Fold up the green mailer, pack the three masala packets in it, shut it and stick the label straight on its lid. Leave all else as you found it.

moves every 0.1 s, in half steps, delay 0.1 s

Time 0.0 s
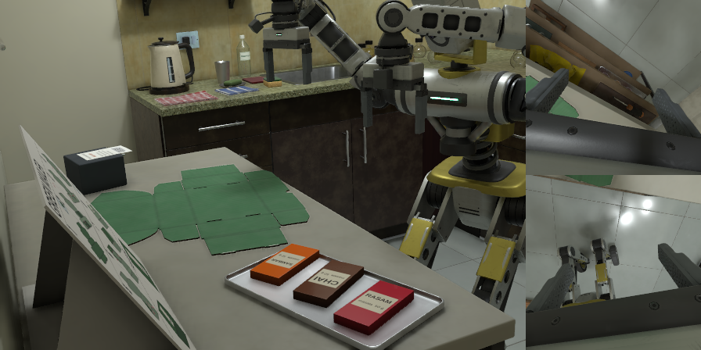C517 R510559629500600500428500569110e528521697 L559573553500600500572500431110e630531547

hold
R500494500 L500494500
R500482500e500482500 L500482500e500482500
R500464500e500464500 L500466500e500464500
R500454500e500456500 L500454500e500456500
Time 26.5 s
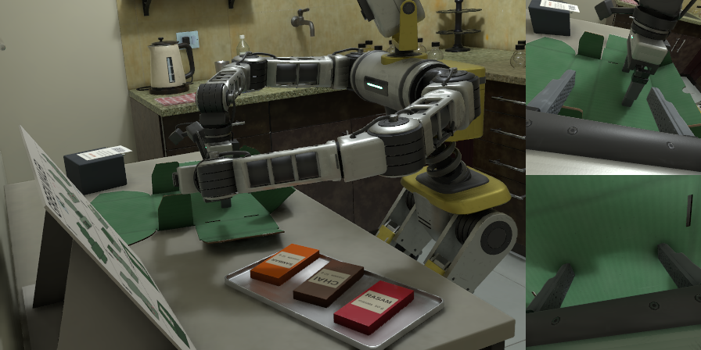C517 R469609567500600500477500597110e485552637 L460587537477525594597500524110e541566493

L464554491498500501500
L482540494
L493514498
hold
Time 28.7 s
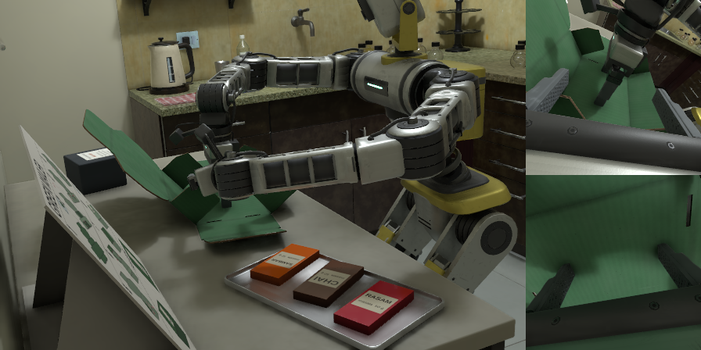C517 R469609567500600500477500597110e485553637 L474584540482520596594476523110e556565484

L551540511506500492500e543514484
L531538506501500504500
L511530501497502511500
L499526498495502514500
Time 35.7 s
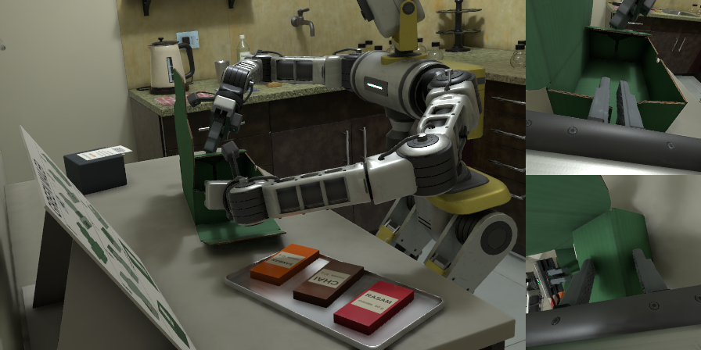C517 R461591584468569435482563575050e491557693 L475594540475517595597512523011e559572484

R498516494536500509500
R498516494535500507495e484464446
R499518498535500507500
R501520496535498507500
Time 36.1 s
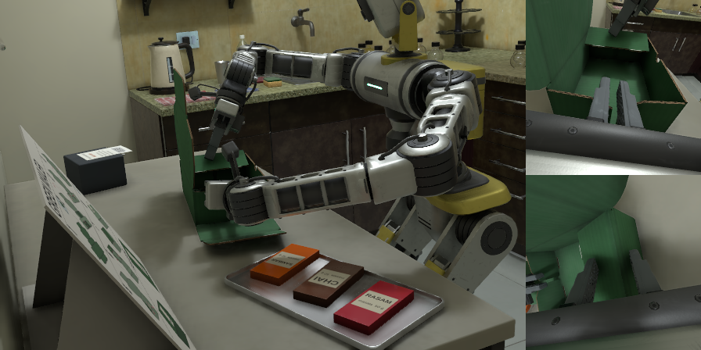C517 R461593584461582458479536591042e486548679 L475594540475517595597512523011e559572484

R499528498535498507500
R498534501535500507495
R497542505535500507500
R496544509533500508500
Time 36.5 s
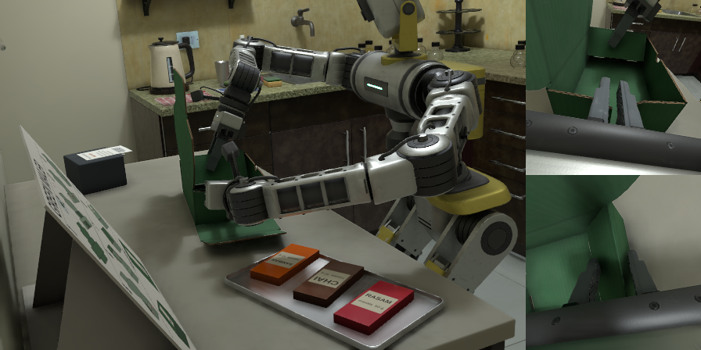C517 R461599584456588481477509597037e484545666 L475594540475517595597512523011e559572483

R494526516522500505500
R494506518
R494502516
hold
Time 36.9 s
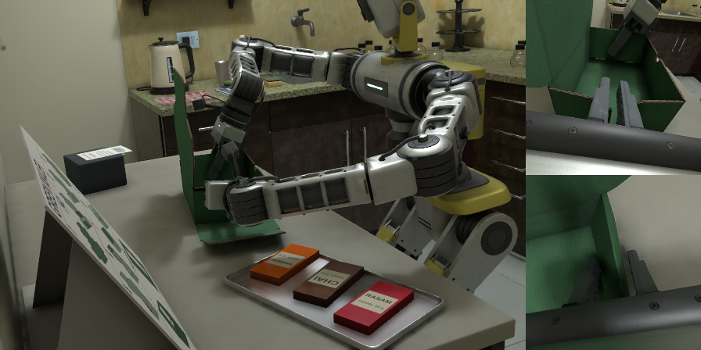C517 R461602587454588489476500597038e484545664 L475594539475517595597512523012e559572483

hold
R497502503500500500462
hold
hold
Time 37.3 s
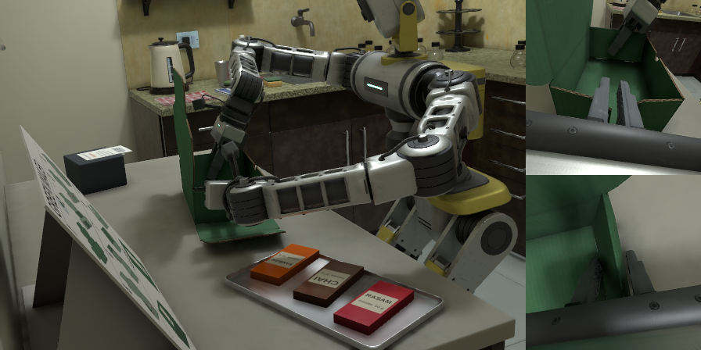C517 R460602587454588489476500597022e484545664 L475593539475517595597512523012e559572483

hold
hold
hold
hold
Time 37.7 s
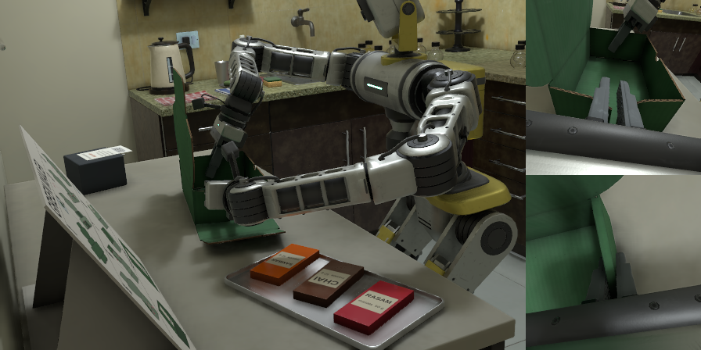C517 R460602588454588489476500597009e484545665 L474594539475517595597512523011e559572483

R499504496502500499508
R499508498504500499500
R498510501504500499508
R498516501
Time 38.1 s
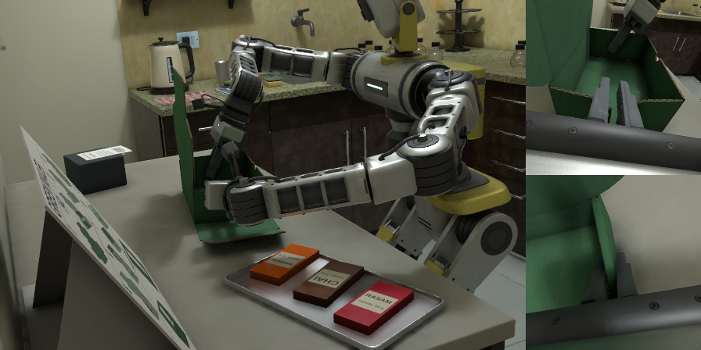C517 R460602588454588489476499597010e484545665 L474594539475517595597512523011e559572483

R499528498
R499542498
R499548498
R499546498
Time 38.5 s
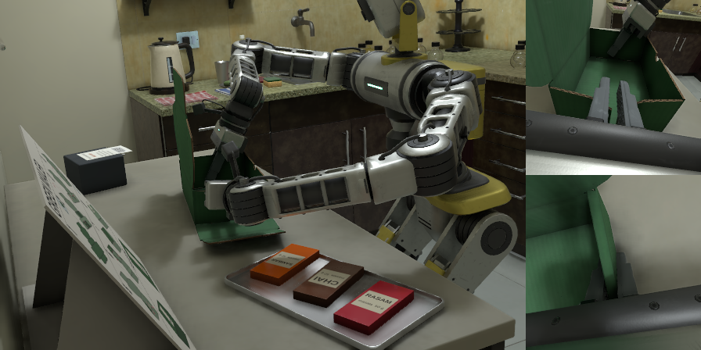C517 R460606588454588489476499597010e484547665 L474594539475517595597512523012e559572484

R499540498
hold
R497538497
R497536497
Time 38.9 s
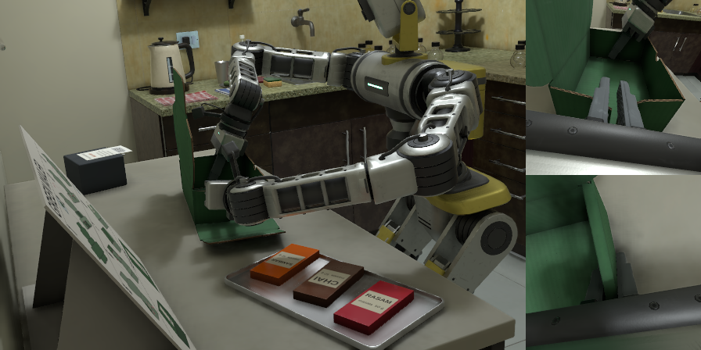C517 R460607588455589491477499597010e484547664 L474594539475517595597512523012e559572484

R497526497499500502508
R497516497
R497512497
hold
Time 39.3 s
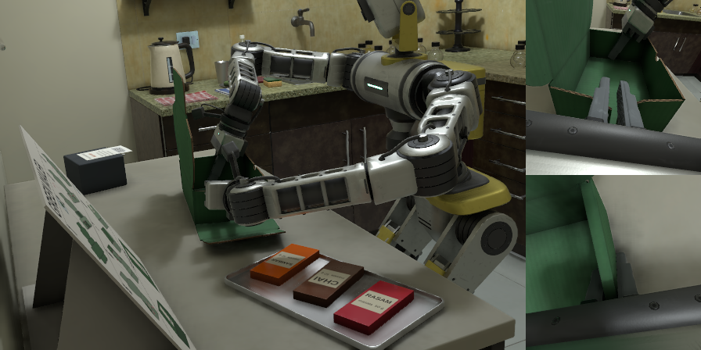C517 R460608588456589490477499597010e483547664 L474594539475517595597512523012e559572483

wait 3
L505498486497502497500
L507478471492504502500
L509474456476510517500e500462494
L511484447455520533488
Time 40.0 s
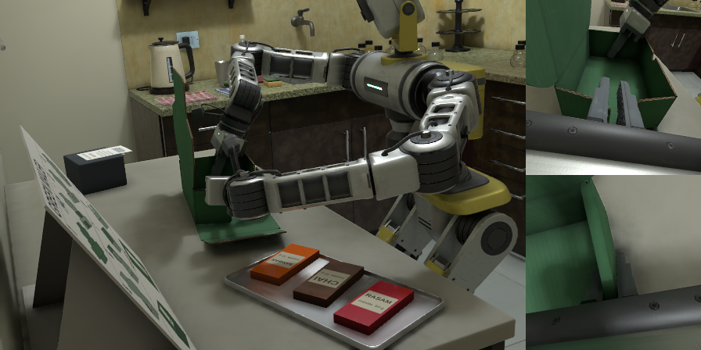C517 R460608588456589490477499597010e484547665 L476590534478524594597519518012e560568482

L514492443446524539500
L513498441445524542500
L513498439445524542500
L513500441444524540500
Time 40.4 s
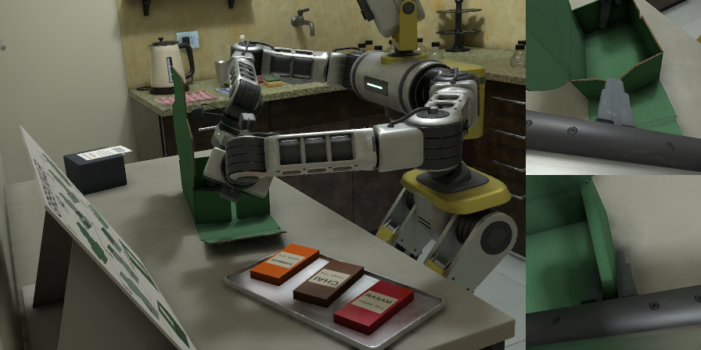C517 R460608588456589490477499597010e483547664 L479589523481552583588547491000e561561482

L511506441444524540500
L509512442445524542500
L507518442445524542500
L506524445444524540500
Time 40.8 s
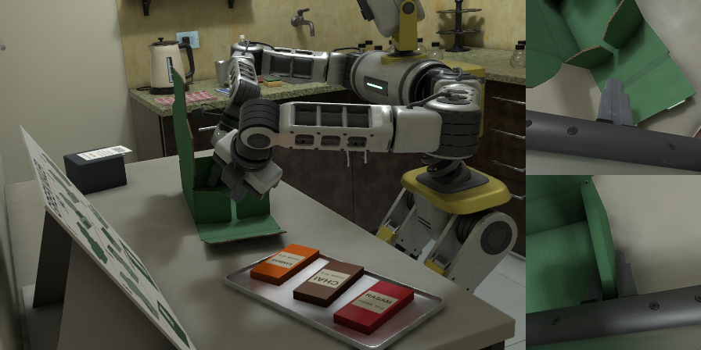C517 R460608588456589490477499597010e483547664 L482590510474576560565559453000e566556480

L504530445444524540500
L504530445446524539500
L505530447446524539500e556504491
L504534451448522539500e558506493
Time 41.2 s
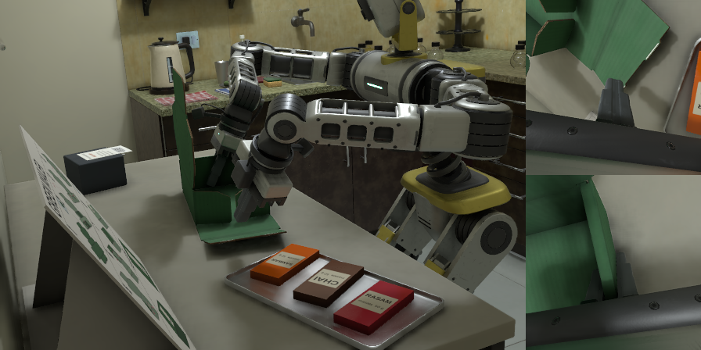C517 R460608588456589490477499597010e483547664 L483597496454585528532545416000e580557477

L502550468469512525500e538510496
L500564492
L495542514511500503500
L493512527526500505500
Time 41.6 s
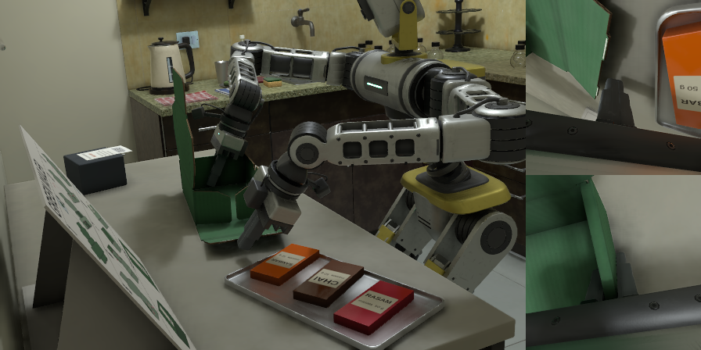C517 R460608588456589490477499597010e483547664 L483607493446582520523537410000e585558476

L491486529531500508500
L490476532531500508500
L487478545533500506500
L486482547531500506510
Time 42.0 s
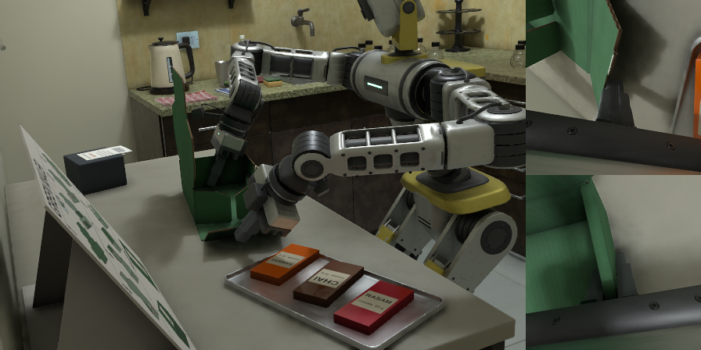C517 R460608588456589490477499597010e483547664 L481603501441570540520560423000e585560476

L486476549526500505500
L487474553520502505540
L487478545516502504540
L491486536516500504529
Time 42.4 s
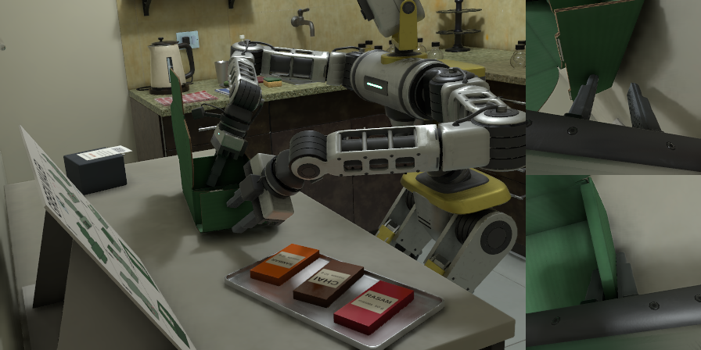C517 R460608588456589490477499597010e483547665 L479598510439562550517571432050e585561476

L489486542514500505500
L484484556513502503489
L482484565e471492501
L482486565502500499500
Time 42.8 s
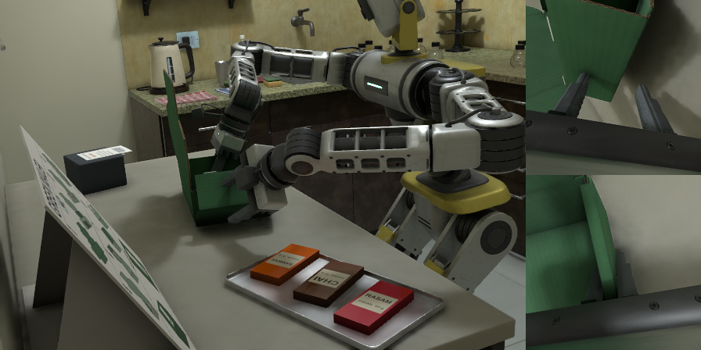C517 R460608588456589490477499597010e483547664 L476594520438555556515579440057e582562476

L489490542
hold
hold
hold
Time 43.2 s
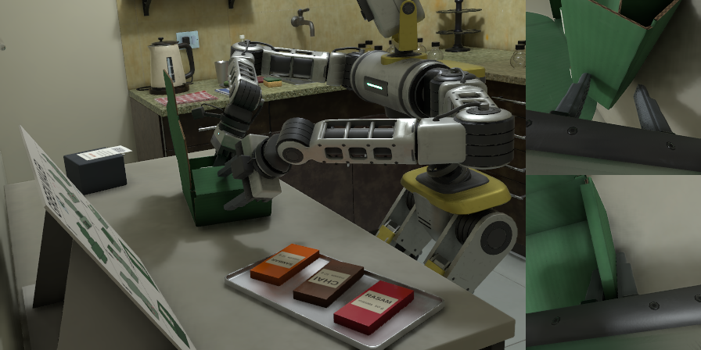C517 R460608588456589490477499597010e484547664 L475592528437554556515579440057e578560477

hold
hold
L492500517491500496497
L486496535480500495500
L484496541473500493500
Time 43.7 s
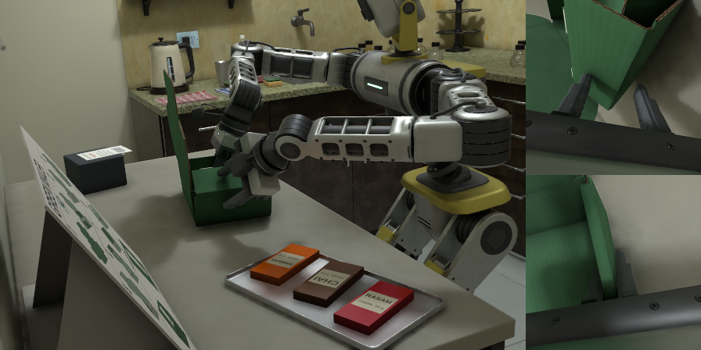C517 R460608588456589490477499597010e484547664 L473591531438559552516574435054e575558477

L487498537471500491496
L492504525467500492500
L495510512465500493495
L498514507464500491500
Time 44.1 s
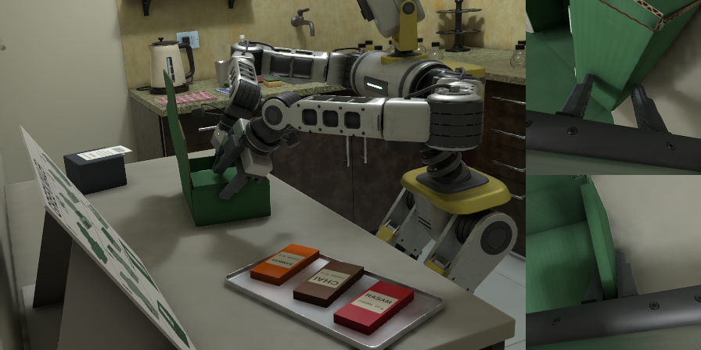C517 R460608588456589490477499597010e483547664 L472592536442572537520557420047e567553479

R498514499499498502500 L498514507466500490496e460468519
L499518504466500490500
L499522504466502490500
L499530504466502488500
